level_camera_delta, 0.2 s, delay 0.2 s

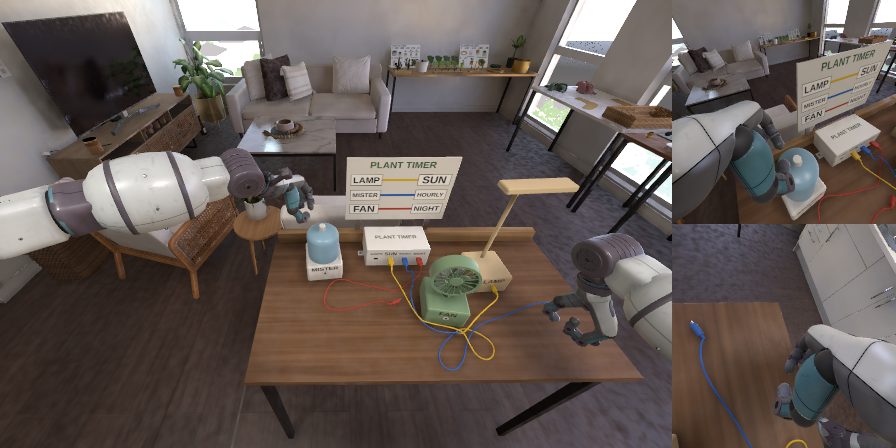R 579 662 347, -31 93 18, 63 34 -70, 9, tips 24 37 134, 26 80 135, 9 54 92. L -79 493 607, 42 90 -7, -15 -1 -99, 9, tips 24 -37 133, 26 -80 135, 8 -54 93. Base. Camera 750, 0 66 75, 100 0 0

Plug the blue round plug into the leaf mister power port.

R587520529488516480501t500499500i500500500m500500500 L500498500500500500501t500500500i500500501m500500499 B500500500
